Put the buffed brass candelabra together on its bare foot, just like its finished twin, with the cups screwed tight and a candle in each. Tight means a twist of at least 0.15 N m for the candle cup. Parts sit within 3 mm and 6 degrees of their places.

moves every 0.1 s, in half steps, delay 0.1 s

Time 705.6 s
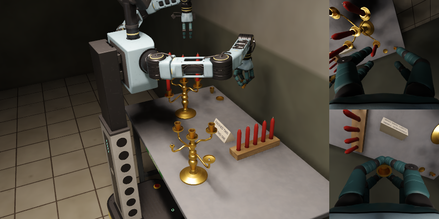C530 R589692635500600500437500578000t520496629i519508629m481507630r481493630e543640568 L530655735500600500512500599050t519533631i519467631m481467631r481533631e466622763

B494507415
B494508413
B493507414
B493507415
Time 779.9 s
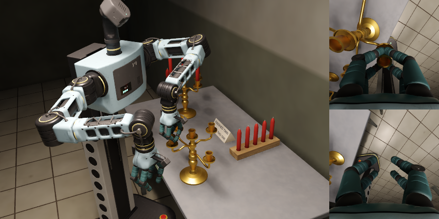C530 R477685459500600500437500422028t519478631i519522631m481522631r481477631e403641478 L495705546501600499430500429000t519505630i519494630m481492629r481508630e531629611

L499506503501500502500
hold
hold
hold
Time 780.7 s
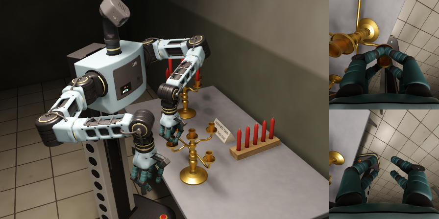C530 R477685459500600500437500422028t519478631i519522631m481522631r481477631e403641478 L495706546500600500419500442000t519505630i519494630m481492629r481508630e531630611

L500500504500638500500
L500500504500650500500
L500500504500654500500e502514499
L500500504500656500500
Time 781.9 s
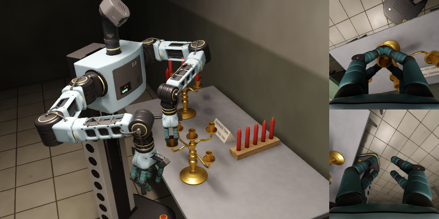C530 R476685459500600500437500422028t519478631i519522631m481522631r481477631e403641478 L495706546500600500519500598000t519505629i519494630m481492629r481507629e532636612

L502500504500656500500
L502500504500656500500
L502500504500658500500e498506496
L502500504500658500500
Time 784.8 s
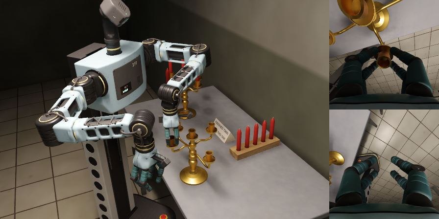C530 R477685459500600500437500422028t519478631i519522631m481522631r481477631e403641478 L496706546500600500523500403023t518520632i519480632m481481631r481520631e532639612

L497498504500346500500e497492499
Re504504500 L499500503500346500500
L499500503500346500500
L501498502500346500500
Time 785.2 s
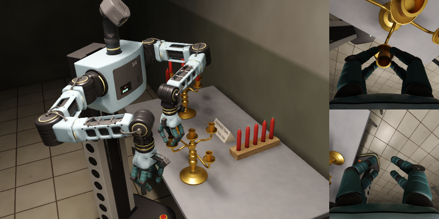C530 R477685459500600500437500422028t519478631i519522631m481522631r481477631e403641478 L495706546500600500586500450022t518519632i519481631m481481631r481519631e532638612

L500500504500344500500
L500498504500344500500
L499498503499346498500e500494500
L499498503499346498500
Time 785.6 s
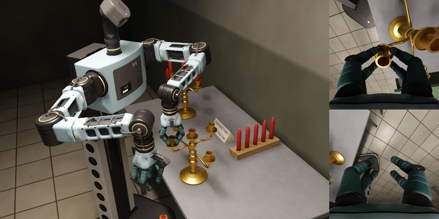C530 R477685459500600500437500422028t519478631i519522631m481522631r481477631e403641478 L496706546500600500596500529022t518519632i519481631m481481631r481519631e532638612

L499500503499346498500e495486496
L499500503500346500500
L499500503500346500500
L499498503500346500500
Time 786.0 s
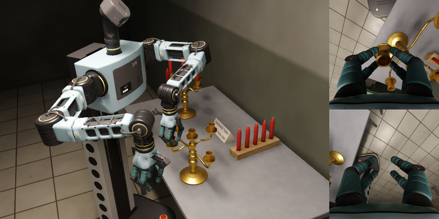C530 R477685459500600500437500422028t519478631i519522631m481522631r481477631e403641478 L496706546500600500545499589022t518519632i519481631m481481631r481519631e532636611

L499498503500346500500e500492500
L497498504497344499500
L499498503499344498500e496484497
L497500504499346498500
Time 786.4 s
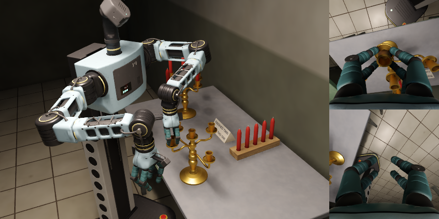C530 R477685459500600500437500422028t519478631i519522631m481522631r481477631e403640478 L496706546500600501466500594022t518519632i519481631m481481631r481519631e532635611

L499500503500346500500
L499498503500346500500e497488499
L500498504498346501500
L500498504499346498500
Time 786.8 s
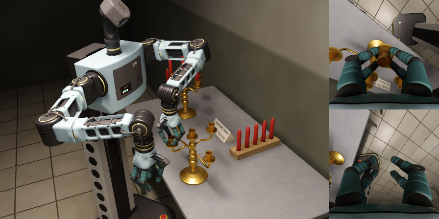C530 R477685459500600500437500422028t519478631i519522631m481522631r481477631e403641478 L496706546500600501408500539022t518519632i519481631m481481631r481519631e531633611

L499498503499346498500e497488499
L499500503499346498500
L499500503499352498500e493482495
L499500503500390500500
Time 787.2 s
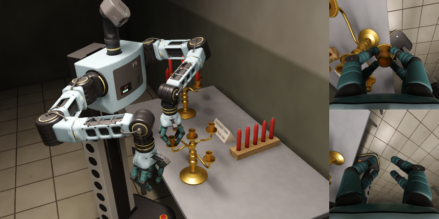C530 R477685459500600500437500422028t519478631i519522631m481522631r481477631e403641478 L496706546500600500408500460022t518519632i519481631m481481631r481519631e531631611

L499498503500434500500
hold
hold
hold
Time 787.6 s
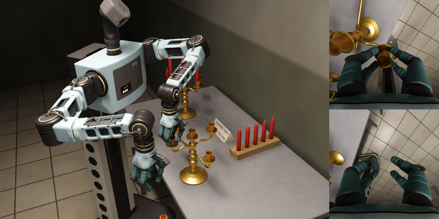C530 R477685459500600500437500422028t519478631i519522631m481522631r481477631e403641478 L496706546500600500430500429022t518519632i519481631m481481631r481519631e530629611

hold
L499500503500502500500t500494500i500506500m500505500r500495500
L499500503500504500500
L499500503500508500500t500494500i500506500m500505500r500495500
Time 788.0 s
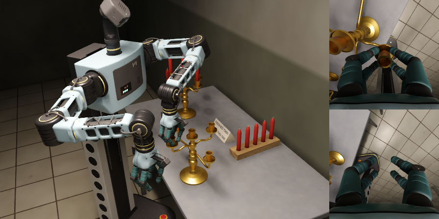C530 R477685459500600500437500422028t519478631i519522631m481522631r481477631e403641478 L496706546500600501429500429014t518515632i519485631m481484631r481515631e530629611

L500498504500512500500t500494500i500506500m500505500r500495500
L500498504500516500500t500494500i500506500m500505500r500495500
L500498504500526500500t500494500i500506500m500505500r500500499
L499500503500562500500t500499499i500506500m500505500r500501499
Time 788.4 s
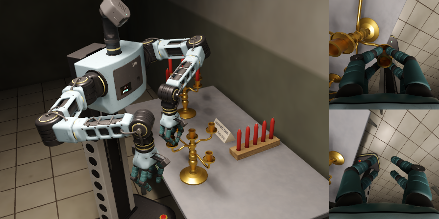C530 R477685459500600500437500422028t519478631i519522631m481522631r481477631e403641478 L495706546500600501424501435002t519509632i519491632m481489631r481513632e530630611

L499500503498600501500t500496498i500504498m500504498r500494498
L499500503498632501500t500491496i500511494m500510495r500486495e502512499
L499498503498648501500t500487494i500517490m500516491r500480491
L499498503500654500500t500487494i500518490m500517491r500480491
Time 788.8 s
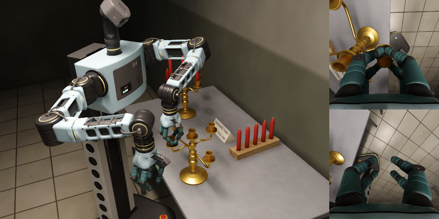C530 R477685459500600500437500422028t519478631i519522631m481522631r481477631e403641478 L495706546500600500401500487000t519506631i519494631m481493630r481510630e531632611

L500498504500656500500
L500496504500658500500e503512501
L497496504500658500500t499489494i500518490
L497496504500658500500r500485492
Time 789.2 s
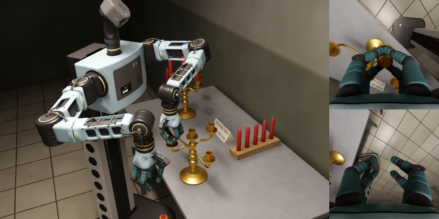C530 R477685459500600500437500422028t519478631i519522631m481522631r481477631e403641478 L496706546500600500424500564000t520505630i519493631m481497628r481505629e532634611

L498496505500656500500e503510501
L498496505500656500500
L500496504500656500500
L500496504500658500500e499504498
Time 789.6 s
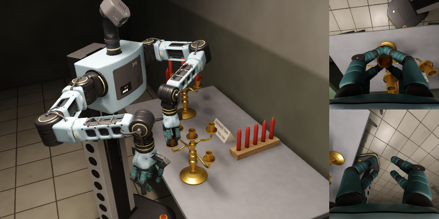C530 R477685459500600500437500422028t519478631i519522631m481522631r481477631e403640478 L495706546500600500495500600000t520505630i519493631m481497628r481505629e532636612

L500496504500658500500
L501496506500658500500
L501496506502656499500
L503496505502656499500e498504496
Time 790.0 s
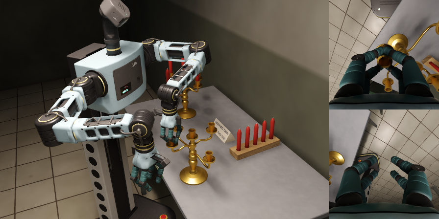C530 R477685459500600500437500422028t519478631i519522631m481522631r481477631e403641478 L495706546500600500571500571000t520504630i519493631m481497628r481505629e532637612

L503496505500656500500
L502496504500658500500
L502496504500658500500e499502498
L502496504500658500500
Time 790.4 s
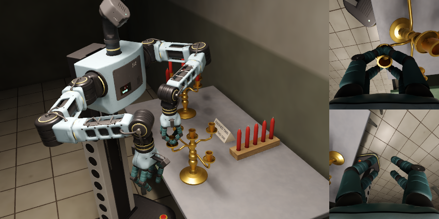C530 R476685459500600500437500422028t519478631i519522631m481522631r481477631e403641478 L495706546500600500600500496000t520504630i519493631m481497628r481505629e532638612

L502496504500656500500
L502496504500656500500
L504496503498656501500e499502498
L504496503498656501500
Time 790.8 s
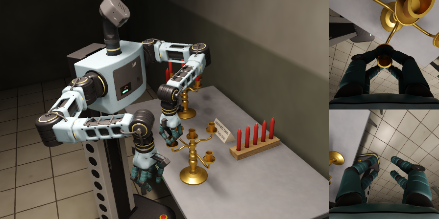C530 R477685459500600500437500422028t519478631i519522631m481522631r481477631e403641478 L495706546500600501564501424000t520504630i519493631m481497628r481505629e532639612

L504496503498656501500
L504496503498656501500
L502496504498650501500e499500498
L502496504497612499500
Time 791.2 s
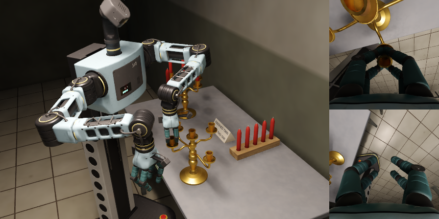C530 R477685459500600500437500422028t519478631i519522631m481522631r481477631e403641478 L495706546500600501488501401000t520505630i519493631m481497628r481505629e533640612

hold
hold
L501494502500510500500
hold
